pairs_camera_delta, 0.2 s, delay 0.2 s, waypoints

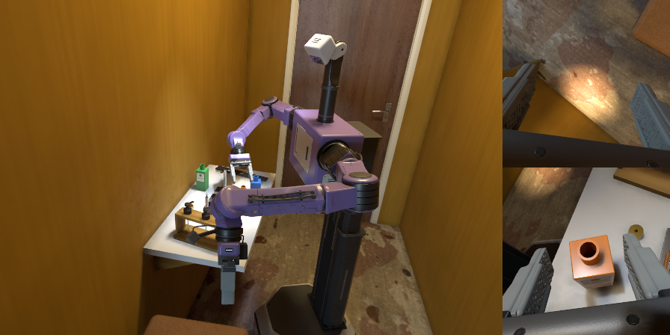R -39 56 1555, 16 91 -37, -96 7 -26, 70. L -58 298 823, -2 100 -4, -10 4 99, 94. Base. Camera 879, 5 -90 -43

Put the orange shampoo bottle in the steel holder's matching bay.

R: position x=+0 y=+28 z=+0 rotation rx=+0.2 ry=+0.2 rz=+0.0 | L: position x=+0 y=+0 z=+0 rotation rx=+0.1 ry=+0.2 rz=-0.6 | base forward=+0 left=+0 turn_left=+0.0
